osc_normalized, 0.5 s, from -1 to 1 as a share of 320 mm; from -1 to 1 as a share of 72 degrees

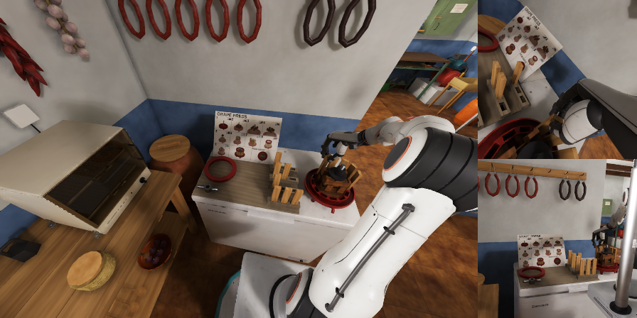R 683 -165 1047, 2 2 -100, 87 50 2, 9, tips 21 52 176, 33 82 178, 8 82 177, -14 61 79, -31 59 72. Base. Head 12 46. Camera 21 172 1637, 68 14 -72, 20 -98 0

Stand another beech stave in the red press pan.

[0.001, -0.004, -0.039, 0.003, 0.001, -0.003, 1.00, 0.000, 0.000, 0.000, 0.000, 0.000, 0.000, 0.000, 0.000, 0.000, 0.000, 0.000, 0.000, 0.000, 0.000, 0.000, 0.000, 0.000, 0.000, 0.000, 0.000]
